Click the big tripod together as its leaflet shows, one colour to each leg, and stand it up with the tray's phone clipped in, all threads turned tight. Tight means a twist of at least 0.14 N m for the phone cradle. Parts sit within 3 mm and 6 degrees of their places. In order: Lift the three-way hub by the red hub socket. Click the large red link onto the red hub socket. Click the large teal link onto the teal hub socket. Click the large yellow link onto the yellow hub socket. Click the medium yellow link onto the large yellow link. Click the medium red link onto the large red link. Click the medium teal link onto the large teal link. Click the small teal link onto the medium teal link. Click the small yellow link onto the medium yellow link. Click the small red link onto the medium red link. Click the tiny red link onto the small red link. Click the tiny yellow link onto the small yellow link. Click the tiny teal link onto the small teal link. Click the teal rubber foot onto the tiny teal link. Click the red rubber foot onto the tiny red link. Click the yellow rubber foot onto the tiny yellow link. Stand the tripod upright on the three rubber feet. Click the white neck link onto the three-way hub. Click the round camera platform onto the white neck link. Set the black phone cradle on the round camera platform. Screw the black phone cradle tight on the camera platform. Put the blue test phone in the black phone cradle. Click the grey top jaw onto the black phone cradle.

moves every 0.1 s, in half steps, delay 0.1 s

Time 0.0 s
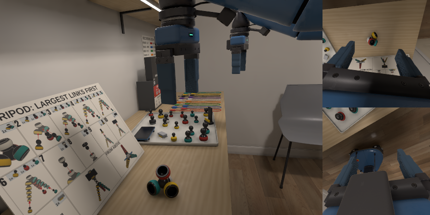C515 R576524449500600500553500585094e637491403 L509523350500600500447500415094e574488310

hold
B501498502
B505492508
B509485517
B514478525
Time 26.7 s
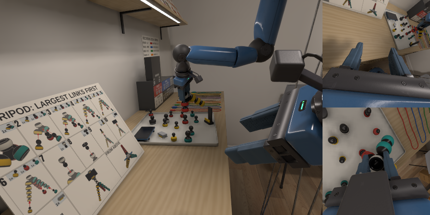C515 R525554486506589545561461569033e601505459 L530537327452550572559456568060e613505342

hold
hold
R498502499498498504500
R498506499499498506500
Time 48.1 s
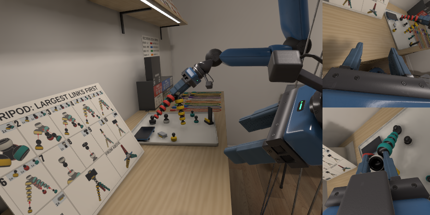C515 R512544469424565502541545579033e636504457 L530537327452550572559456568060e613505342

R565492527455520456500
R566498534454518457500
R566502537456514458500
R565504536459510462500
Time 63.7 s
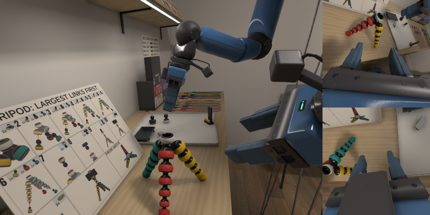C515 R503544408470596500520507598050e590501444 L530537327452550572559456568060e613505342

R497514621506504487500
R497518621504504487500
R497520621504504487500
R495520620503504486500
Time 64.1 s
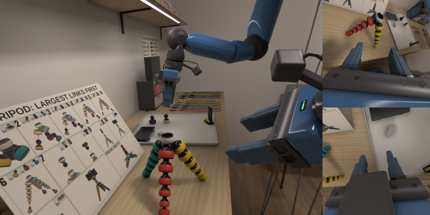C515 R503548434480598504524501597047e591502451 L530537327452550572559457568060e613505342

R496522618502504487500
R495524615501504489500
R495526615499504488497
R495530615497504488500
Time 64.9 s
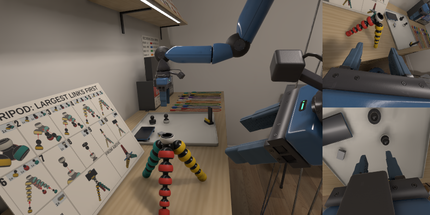C515 R501562485499600501529499596044e580498466 L530537327452550572559457568060e613505342

R498540528
R499524506500500500500
hold
hold
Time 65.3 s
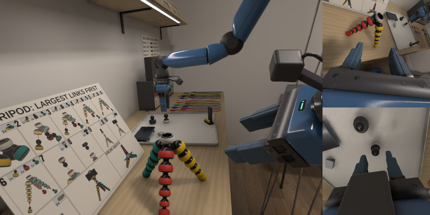C515 R500569491501600500529500596044e576495470 L530537327452550572559457568060e613505342

hold
R500518500
R501534498501500503500
R499536497
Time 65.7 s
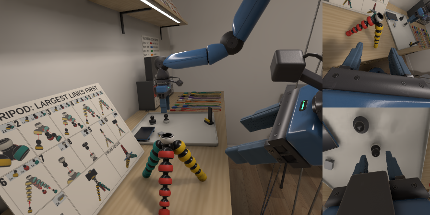C515 R500572491501600500529500596044e575495470 L530537327452550572559457568060e613505342

R500530500
R500524500
R500518500
R500508500
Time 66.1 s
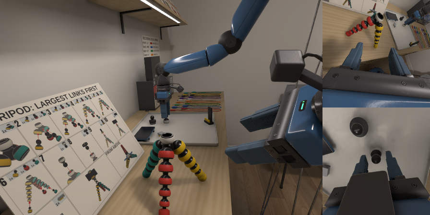C515 R500578491500600500529500596044e574494471 L530537327452550572559457568060e613505342

hold
hold
R501500498500500500460
R501500498500500500460
R500500500500500500460
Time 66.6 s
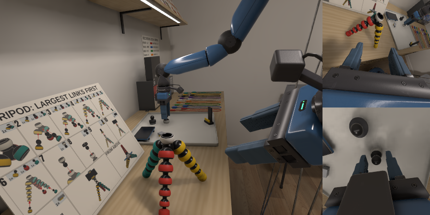C515 R500579490500600500529500596044e574494471 L530537327452550572559457568060e613505342

hold
R502498501500500500472
hold
R500500500
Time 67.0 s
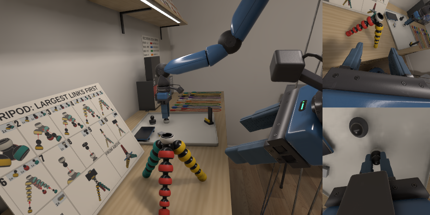C515 R500579490500600500529500596021e574494471 L530537327452550572559457568060e613505342

hold
hold
hold
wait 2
R502478501 L494500522500508504500
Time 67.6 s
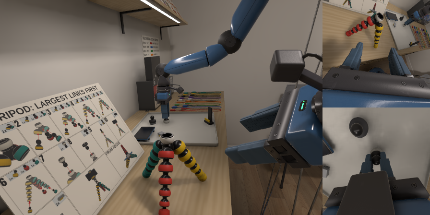C515 R500579490500600501529500596020e574494471 L530537327452550572559457568060e613505342

R502454492496500500500 L488498548502518510500
R509440455474502498500 L480496582505530518500
R518432413450504498500 L474496608506540523497
R524436387432502498500 L471496619507542526500
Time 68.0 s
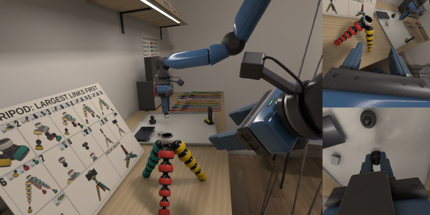C515 R502569484499599487530512594020e577496470 L527537341461544581574462556060e612505343

R524442374423502498500 L470496621509542527500
R526444370420504499500 L471496622510540525500
R526444370420504499500 L471496622511538523500
R526444370420504499500 L472496620512536521500
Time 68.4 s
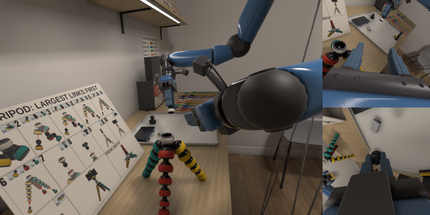C515 R507556456499578437532560573020e582498470 L520537368482532593593475527057e605504343

R524444374420504499500 L474496621513534520500
R525444376421504502500 L475498619514532518500
R522446386426506502500 L478500614512526517497
R520458414442506500500 L486504587508516511500
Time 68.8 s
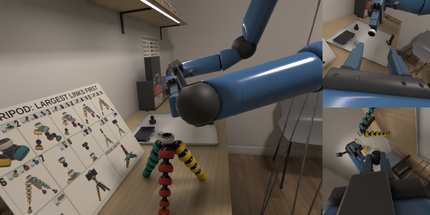C515 R512544429497530405533590527020e587501467 L515536394503522598599488500057e590500346

R512472444460506500500 L496506558505508504500
R507486472479504498500 L500502527
L501498507
hold
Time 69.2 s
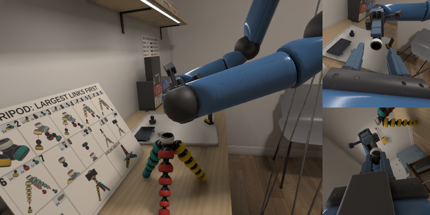C515 R514539418494505400534594503020e589502464 L513537405508519598599491494054e584497350

L500500500
hold
hold
L503504517497500501500
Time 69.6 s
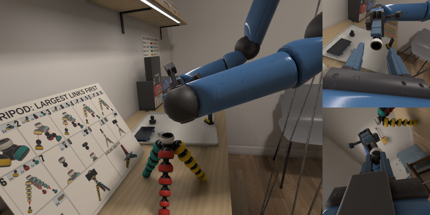C515 R514539418494505400534594503020e589502464 L513537405507519598599491494054e584497350

L506508534
L506506538498500499500
L502506532
L501504525
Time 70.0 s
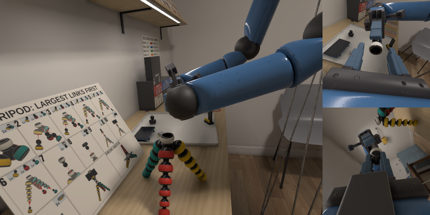C515 R514539418494505400534594503020e589502464 L514538412508521598599491494054e584497352

L500502518
L500502509
hold
hold
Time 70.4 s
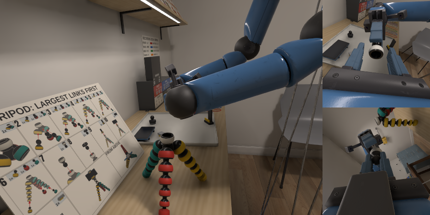C515 R514539418494505400534594503020e589502464 L514539415507521598599491494054e584497354

L503500499500498500460
L503500499500498500460
L500498500500500500460
hold
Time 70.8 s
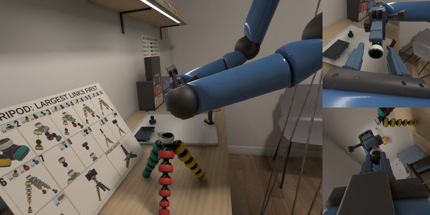C515 R514539418494505400534594503020e589502464 L515539415507521598599491495054e585498354

L500500500500500500460
L500500500500500500466
hold
R501498498499500502500
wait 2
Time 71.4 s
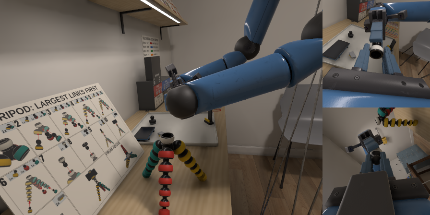C515 R514539418494505400534594503020e589502464 L514539415507521598600491495031e585498354

hold
hold
R500500500500498500514
hold
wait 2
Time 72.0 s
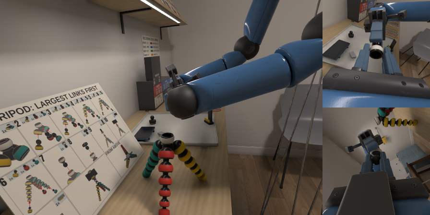C515 R514539418494505400534594503029e589501464 L514539415507521598599491495031e585498354

hold
hold
R502498510 L499498488497502501500
R503496530 L496494471495504502500
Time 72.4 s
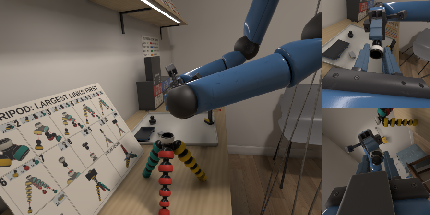C515 R514539418494505400534594503034e589501464 L514539415507521597599491495031e585498354

R496504558512500499500 L491488451481510506500
R485516586530500499500 L483482429460520514500
R472528598548500497503 L478480418445524517500
R461536599563500498500 L475482419438522518500
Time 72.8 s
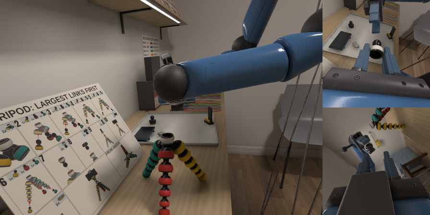C515 R512541433494520402535592517034e588501468 L512536402514542590599497486031e582496351

R455542596572500499504 L477484424434516521500
R453542595572500502500 L482486427434510526500
R453540595573502505500 L485488430435504528500
R453540595573502509500 L486490433437500529500
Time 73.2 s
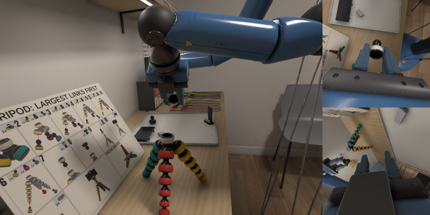C515 R503550454494566425535571561039e581498472 L507533385511581557597504476031e580495351

R453540595573500511504 L487492436437500529500
R452540594573500511500 L484496437435498524500
R447542594573500514500 L482502438432494516500
R448546593573500516500 L482508438432488507500
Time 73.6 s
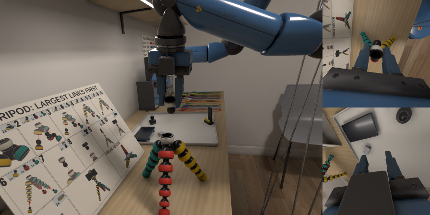C515 R491560478486596477531526591043e576495471 L503532369492599506596510474031e584497356

R454544576558498513500 L484516450445488500500
R469540545536498509500 L488524470464490496500
R484528519518498504500 L494522486482494496500
R494512504 L500510496
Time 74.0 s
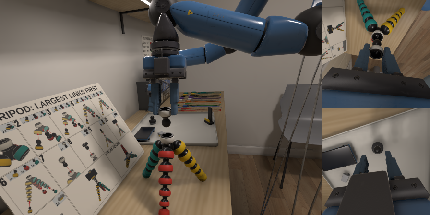C515 R484569489480598505529501596043e572494469 L500536362494597477598501479031e581495360

L503502499498500499500
R503498499
hold
R502504501 L500504500
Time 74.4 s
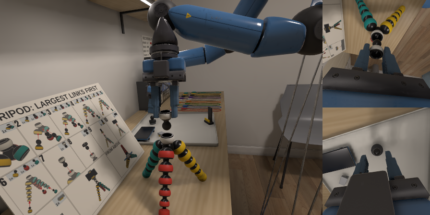C515 R484569489480598506529500596043e572493469 L500537361495597476598500480031e580495360

R503510504500502500500 L500518500499500502500
R500516504 L500528500
R496522503 L502530501
R496526503 L502528501
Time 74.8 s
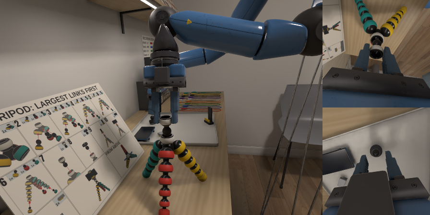C515 R484572490480598506530500596043e571493469 L500541361494597475598501480031e581495360

R496528503 L502526501
R495524502 L500522500
R496520500 L503520499
R496514500 L501522498
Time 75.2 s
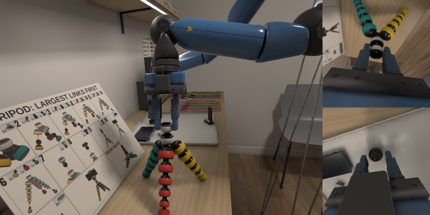C515 R483578491480598506530500596043e567490470 L500545362494597475598501480031e582496360

L501522498
hold
R496500500500500500460
R496502500500500500460
R498502499500500500460
R498500499
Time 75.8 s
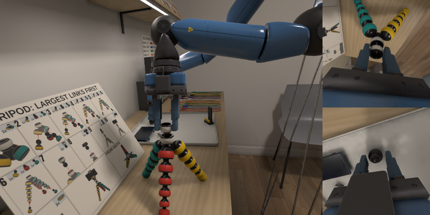C515 R483579491479598506530500596043e566489471 L500545362493597475598502480031e582496360

R496500498500500500463
hold
hold
hold
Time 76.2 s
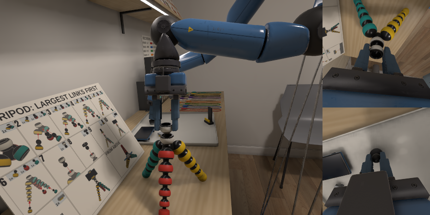C515 R483579491479598506530500596019e566490471 L500545362493597475598502480031e582496360

hold
R497502501
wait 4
R496502498
R494504499
R492504498
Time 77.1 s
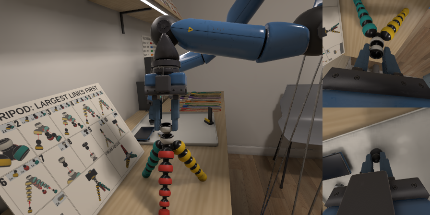C515 R483579491479598506530500596019e566489471 L500545362493597475598502480031e582496360

hold
hold
L503518499
L503512499
L503504499502500496516
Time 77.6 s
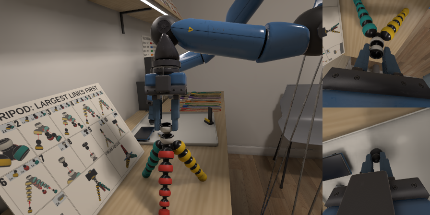C515 R482579491479598506530500596019e565489471 L500545362493597475598502480031e582496360

L501502498
hold
hold
L500502500
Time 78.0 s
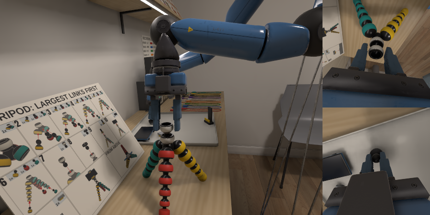C515 R482579491479598506530500596019e565489471 L500545361494597476598501480046e582496360

hold
R498502499 L499498502
R498486499 L500482504
R500466496496500498500 L501464512503502499500
R510444467479504498500 L504458533523508494500
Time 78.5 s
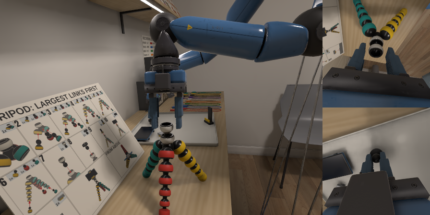C515 R482577490480598506529500596019e566490471 L500543362495597476598500480047e582496360

R520434432459506498500 L508462553546514489503
R525436408444506497500 L507474559560516487500
R527444395434506494500 L506486561565514485500
R526448392429504494500 L505492563570510485500
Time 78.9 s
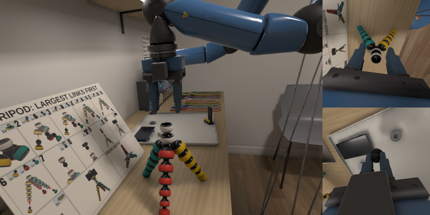C515 R486563475481595475534531589019e573494470 L502536374502599511595502470050e579494358

R526450392428504496500 L502492563571506486500
R527450395429504499500 L501492563570500490500
R529448396428504501500 L501492563571496492500
R528448398430502501500 L502492563572490495500
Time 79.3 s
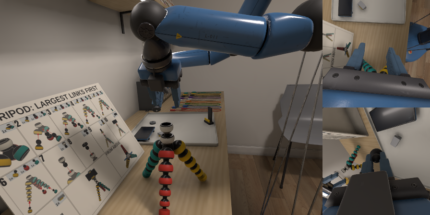C515 R492552451481570431537570561019e578496470 L502534387511580559595509470050e576493353

R527448400429502503500 L501490563571484497503
R526446401430504506500 L497492565569480496500
R524450409435504506500 L492494565563478498500
R519462434449502504500 L494502557543482499500
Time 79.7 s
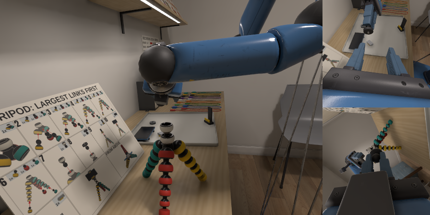C515 R498541429478527406535592518019e584499468 L502532402504540592598518488051e578494350

R514476458465502503500 L498508546521490499500
R506486478481502502500 L498506526507496499500
hold
hold
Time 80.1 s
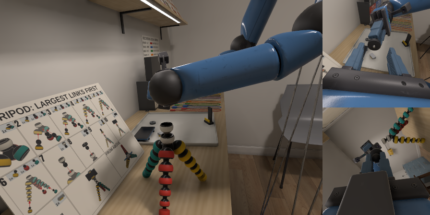C515 R500536421477505403534594497019e585500465 L501533410498526597598518497053e579494352

hold
hold
hold
R504498500
hold
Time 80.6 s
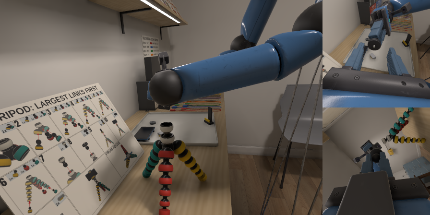C515 R500536421477505403534594497019e585500465 L501533409498526597598518497053e579495352

hold
hold
L498504517
L495510533
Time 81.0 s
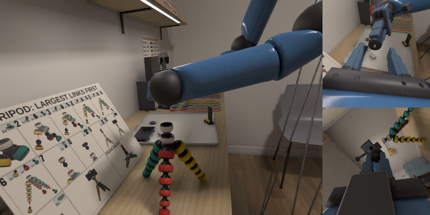C515 R500536421477505403534594497019e586500465 L501533409498526597598518497053e579495352

L496510536
L499508533
L499506524
L500504518
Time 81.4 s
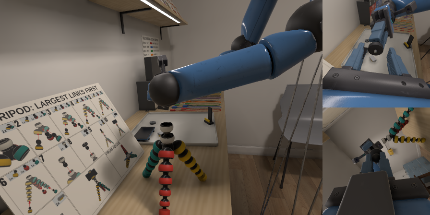C515 R500536421477505403534594497019e586500465 L500535417498526597598518497053e577493355

L500502509
hold
hold
L502500501500500500460
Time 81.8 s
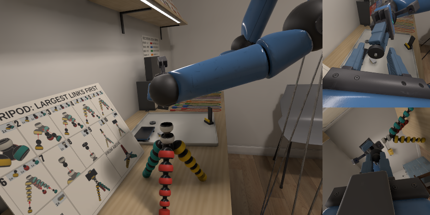C515 R500536421477505403534594497019e586500465 L500536419498526597598518497053e576493356

L502500501500500500460
L500500500500500500460
L501500498500500500460
L501500498500500500465
hold
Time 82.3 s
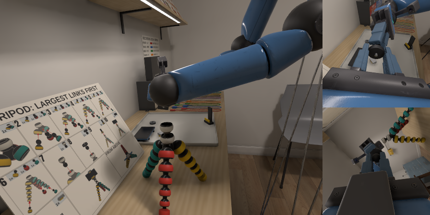C515 R501536421477505403534594497019e586500465 L500536419498526597598518497034e576493356

R500498500
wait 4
R502500501500500500514
hold
hold
R500498500 L500498500
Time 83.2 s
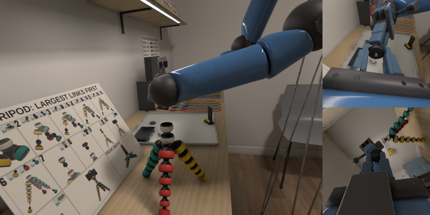C515 R501536421477505403534594497023e586500465 L500536419498526597598518497034e576493356

hold
hold
R504500511 L501498494
R509498531 L502494479497502501500
